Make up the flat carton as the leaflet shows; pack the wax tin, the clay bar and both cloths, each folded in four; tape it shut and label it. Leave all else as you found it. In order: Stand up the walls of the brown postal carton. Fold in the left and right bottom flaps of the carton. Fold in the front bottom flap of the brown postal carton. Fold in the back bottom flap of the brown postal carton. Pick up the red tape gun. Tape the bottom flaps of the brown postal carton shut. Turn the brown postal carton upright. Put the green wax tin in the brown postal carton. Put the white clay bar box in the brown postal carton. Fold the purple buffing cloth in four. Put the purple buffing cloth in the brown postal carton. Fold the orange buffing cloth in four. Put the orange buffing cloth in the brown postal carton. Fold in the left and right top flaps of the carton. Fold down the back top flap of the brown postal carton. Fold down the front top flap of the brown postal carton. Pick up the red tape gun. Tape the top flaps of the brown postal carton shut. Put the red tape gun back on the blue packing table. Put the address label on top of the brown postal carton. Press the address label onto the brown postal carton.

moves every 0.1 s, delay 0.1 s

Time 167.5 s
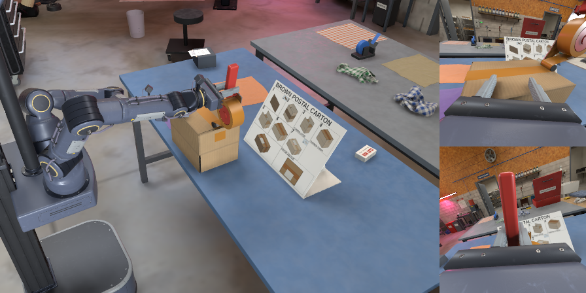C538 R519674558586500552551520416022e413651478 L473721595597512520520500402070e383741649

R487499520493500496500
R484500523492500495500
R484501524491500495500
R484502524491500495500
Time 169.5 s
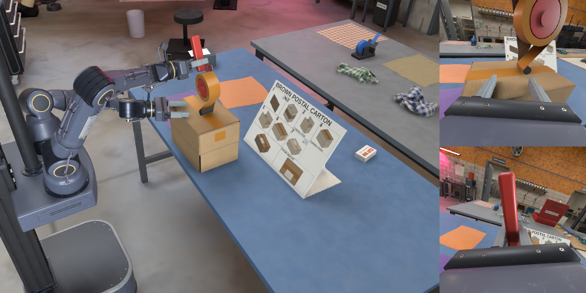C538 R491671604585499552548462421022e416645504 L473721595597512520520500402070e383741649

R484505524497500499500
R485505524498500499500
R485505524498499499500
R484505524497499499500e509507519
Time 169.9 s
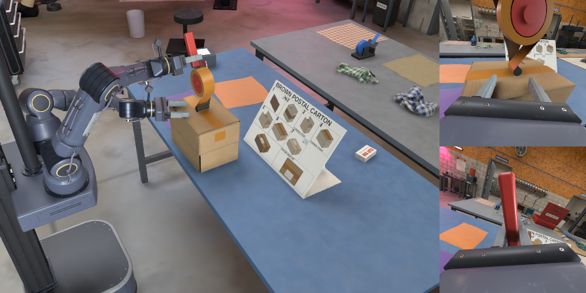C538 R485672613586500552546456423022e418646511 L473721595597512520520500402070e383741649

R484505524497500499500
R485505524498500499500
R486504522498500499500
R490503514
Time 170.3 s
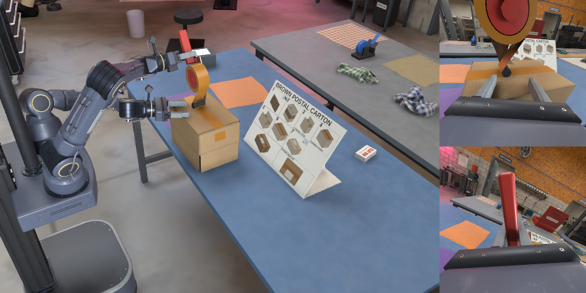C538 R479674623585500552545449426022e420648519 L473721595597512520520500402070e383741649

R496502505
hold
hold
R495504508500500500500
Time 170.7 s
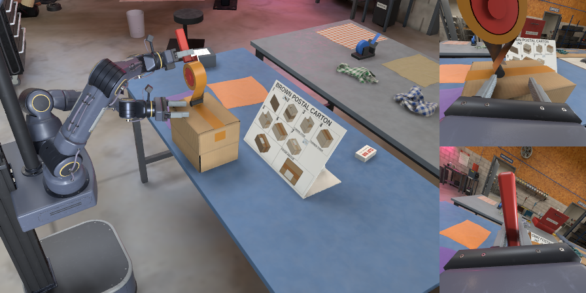C538 R477674626586500552544447427022e420648523 L473721595597512520520500402070e383741649

R490505516498500498500
R486506522497499498500
R486506521497499499500
R487506520497500499500
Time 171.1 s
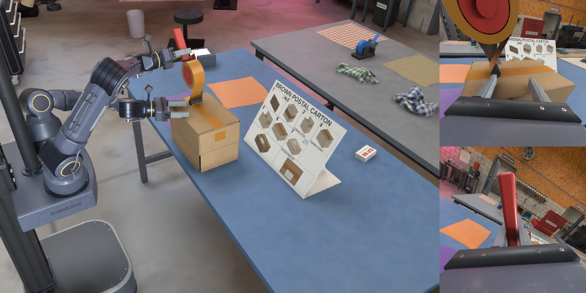C538 R474675632585500552542442430022e420649528 L473721595597512520520500402070e383741649

R487507520497500498500
R487507520497500498500
R487506520498500499500
R487506521498500499500
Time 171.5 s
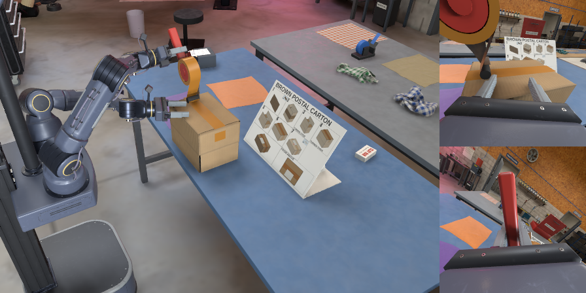C538 R469678640585500552539435435022e420651536 L473721595597512520520500402070e383741649

R487506520498500499500e501510520
R490505515499500499500
R494503509500500500500
R496502506
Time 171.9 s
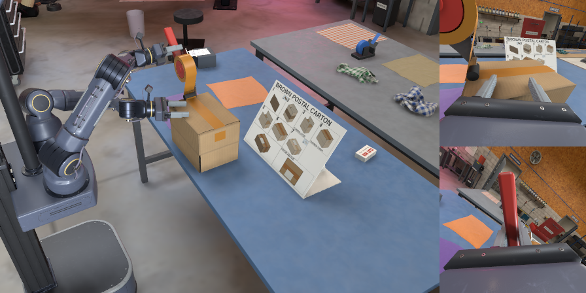C538 R464680648586500552537430439022e419654543 L473721595597512520520500402070e383741649

R496502505501500501500
R496502505
R496502505501500501500
R496503505501500501500
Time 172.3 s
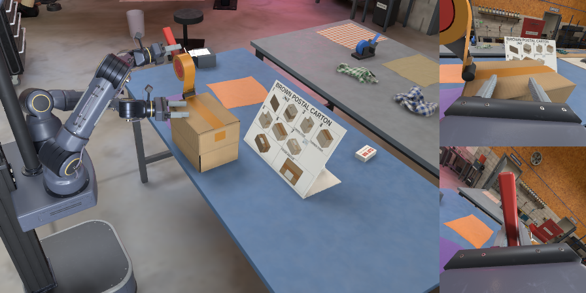C538 R463680650585500552536428440022e418655546 L473721595597512520520500402070e383741649

R497503504501500501500
R498503502501500501500
R499502501
R499500501499500499500
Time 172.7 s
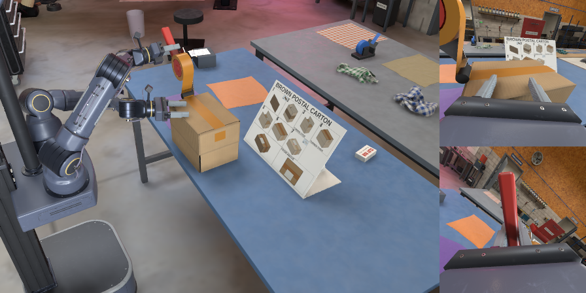C538 R461681652585500552537429440022e418655548 L473721595597512520520500402070e383741649

R499501501
R499501501
R498502501499500499500
R498502501
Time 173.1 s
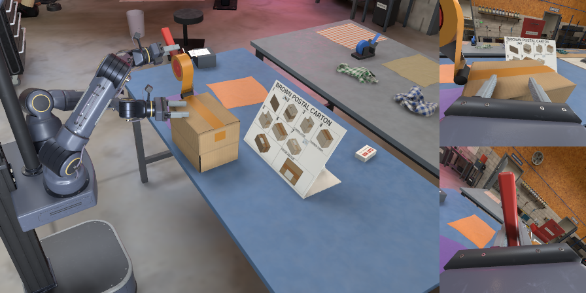C538 R461682653585500552537428441022e418656549 L473721595597512520520500402070e383741649

R499503501499500499500
R500502500
R499502500498500498500
R499501500
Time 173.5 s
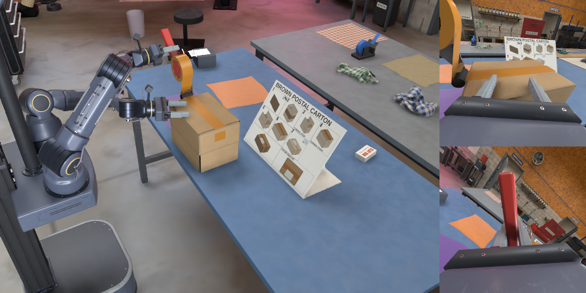C538 R460684654585501552537428441022e418657550 L473721595597512520520500402070e383741649

R499502500
R499502499498500498500
R498503499
R499503500
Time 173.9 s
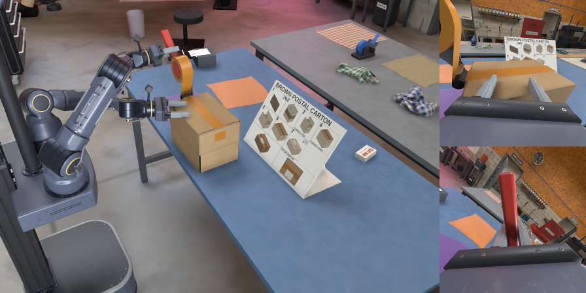C538 R460685655585500552536428441022e418657551 L473721595597512520520500402070e383741649

R499503500498500498500
R499506500
R499509499498500499500
R500511498
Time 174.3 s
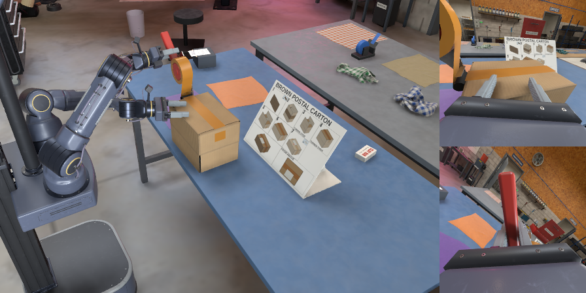C538 R460687655585500552535427442022e418658552 L473721595597512520520500402070e383741649

R500512498
R500512498
R500512499
R500511499
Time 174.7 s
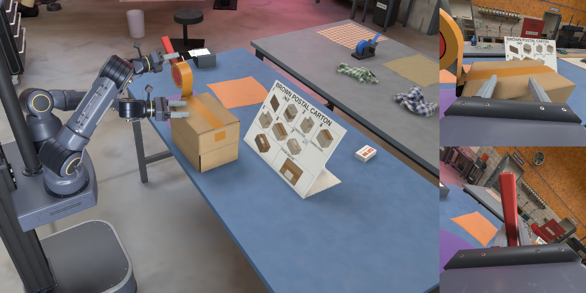C538 R460693655585500552536427442022e418660554 L473721595597512520520500402070e383741649

R499511499
R499506498
hold
hold
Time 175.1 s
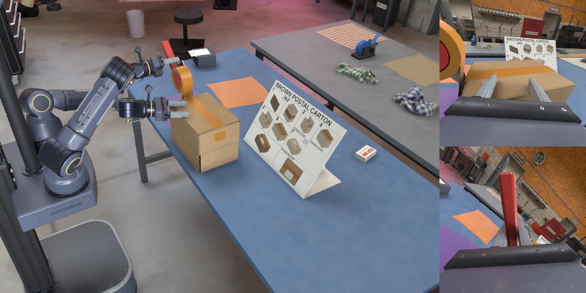C538 R460697655585500552536427442022e419661555 L473721595597512520520500402070e383741649

hold
R501498498499500499500
R502497496500500500500
R502496495501500500500
R502496495501500500500
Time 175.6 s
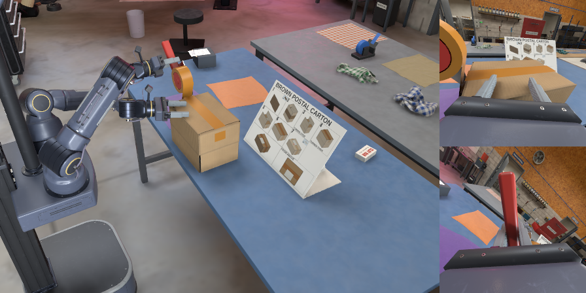C538 R460697654585500552536428441022e419661555 L473721595597512520520500402070e383741649

R502496496501500500500
R501496496501500500500
R501496496500500500500
R501496495501500501500
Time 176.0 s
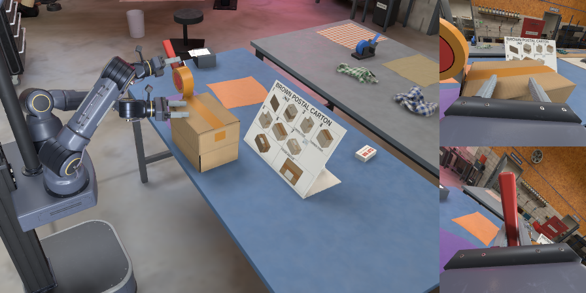C538 R461696653585500552537431438022e420661553 L473721595597512520520500402070e383741649

R502496495501500501500
R501496495501500500500
R501496496501500500500e504501496
R502496496501500500500
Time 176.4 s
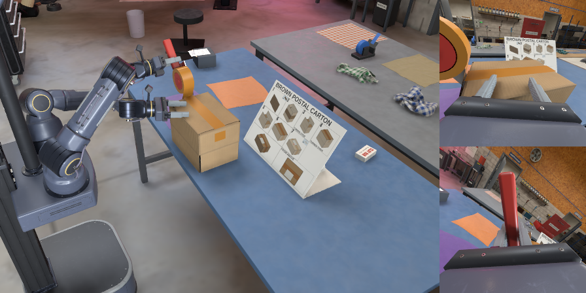C538 R462695652585500552539434436022e420660552 L473721595597512520520500402070e383741649

R502496496501500501500
R502496495501500501500
R501496495501500500500
R502496496501500500500
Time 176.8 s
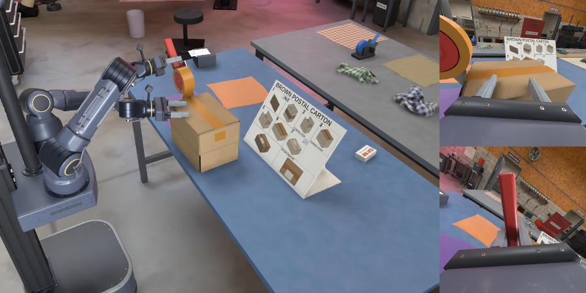C538 R463693650585500552541437434022e422660550 L473721595597512520520500402070e383741649

R502496496501500500500
R502496495501500500500
R501496495501499500500
R502496495501499500500
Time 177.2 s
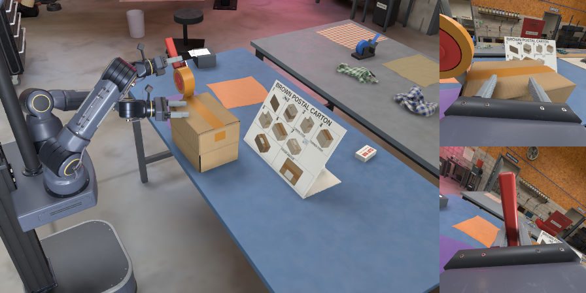C538 R463692649585500552541440431022e422659549 L473721595597512520520500402070e383741649

R502496496500500500500
R502496496500500500500
R501495496500500500500
R501495496500500500500
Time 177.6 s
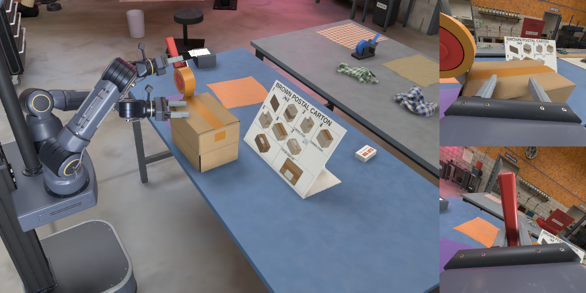C538 R464691648585500552543444430022e423659547 L473721595597512520520500402070e383741649

R501495496500500500500
R502495496
R502495496500500500500
R502496496500500500500
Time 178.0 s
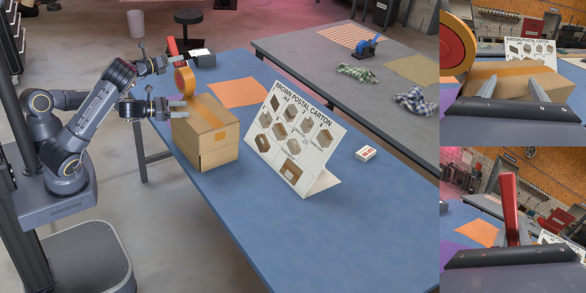C538 R465690647585500552544446428022e423658545 L473721595597512520520500402070e383741649

R501496496500500499500
R501496496500500499500
hold
R500497498
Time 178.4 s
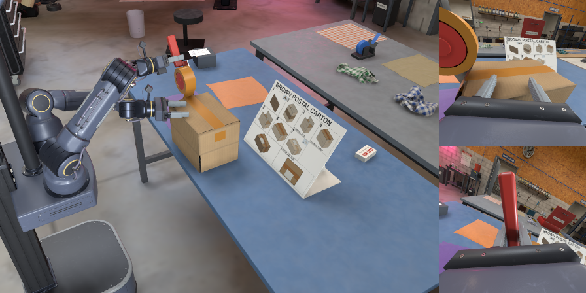C538 R466689646586500552544449426022e423657544 L473721595597512520520500402070e383741649

hold
hold
R493501509495499497500
R487503519491499494500
R482503526488500493500
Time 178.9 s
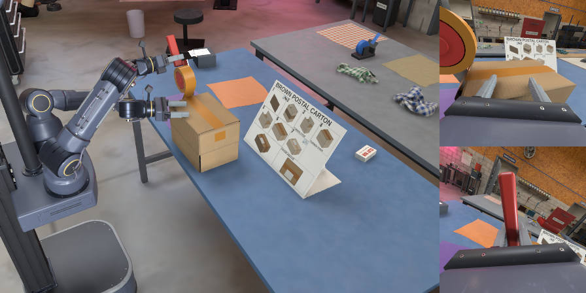C538 R464689648585500552544445429022e423658545 L473721595597512520520500402070e383741649

R481503528487500492500
R481502528487500492500e489511527
R483503525488500492500
R489501515
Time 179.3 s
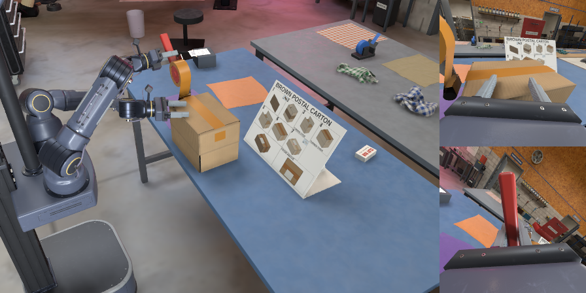C538 R457691660585500552537429440022e418661556 L473721595597512520520500402070e383741649

R495500505497499498500
hold
R500498498
hold
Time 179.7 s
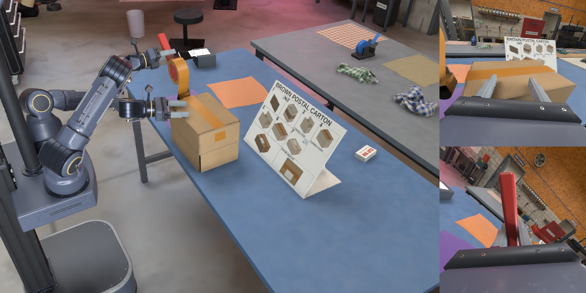C538 R455692662585500553535426443022e416663559 L473721595597512520520500402070e383741649

hold
R503479496502501501500 L500502498
R506459493505501503500 L501499496
R508448490506500503500 L502497495
R510453487507499503500 L502494495
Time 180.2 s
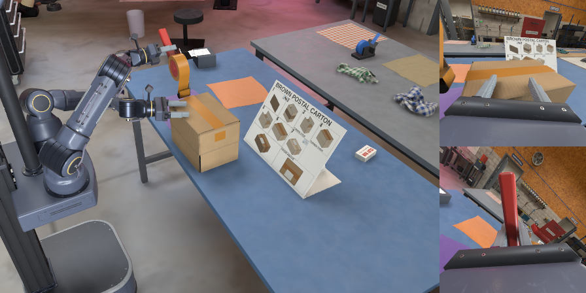C538 R457684661586500552537429440022e415660557 L473721594597513520520500402070e384740648

R518459481507499502500 L500492496500501501500
R526466476507499501500 L499493498500502500500
R531474471506499500500e513492470 L499495499500502500500
R533478469506499499500
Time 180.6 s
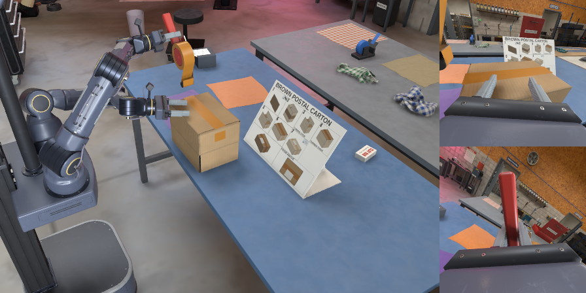C538 R464667654585498553540438433022e417654546 L474719593597514518519500402070e385738648

R533482466505499499500
R532484464504499500500
R529486463503500500500
R528487462503500500500
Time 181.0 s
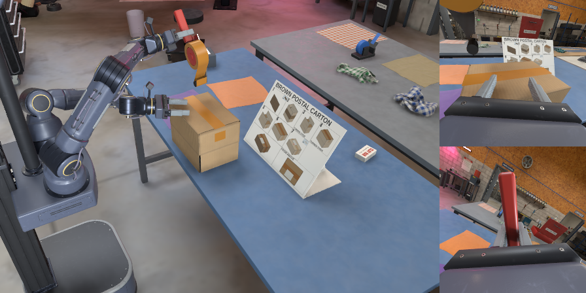C538 R478659641584494554542444429022e420650532 L474718593597514517518500402070e385738648

R527489459503500500500
R527490457502500500500e500495465 L499499500
R524493456501500501500 L496498503500504500500
R522495456501500501500 L493496506500508501500
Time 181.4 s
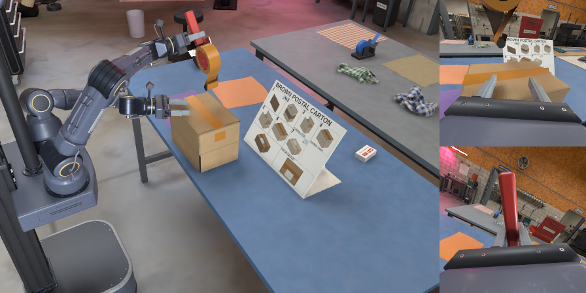C538 R490655624584492554542448426022e420647518 L474718593597514517518500402070e385738649

R519496455500500501500 L489495511500510501500e479502523
R519499454499500502500 L486495513500512501500e473503527
R519503455497500503500 L483496517500514501500e465501532
R521506456495499503500 L480497520501516501500e458497535
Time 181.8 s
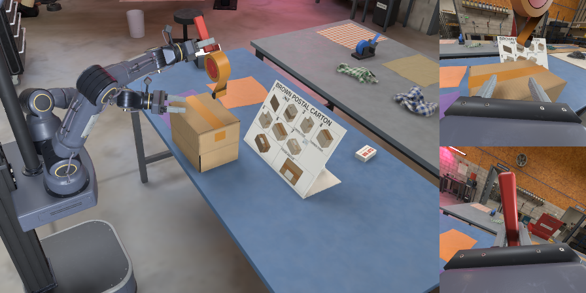C538 R499654606584494554544450426022e415645504 L470717597599516504504500400070e377738657

R524511460491498502500 L478498522501517501500e452492536
R527517465488497502500 L477498523500517501500e448487534
R529522470486496502500 L476498524500517502500e445478532
R529524473484496502500 L476499523501517502500
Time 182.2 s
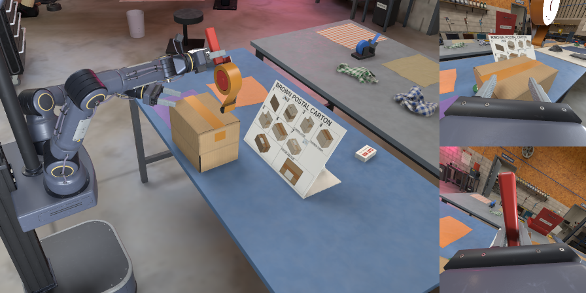C538 R509660589582504557549444433022e411644496 L462716606597517481481501402070e358735672

R523522479486496502500 L480499519501514501500e453456521
R516517485489497501500 L484498516500511501500e463452514
R513516486490498501500 L485499513500510501500e467452507
R512514487491498501500 L489500511500507500500e475444501
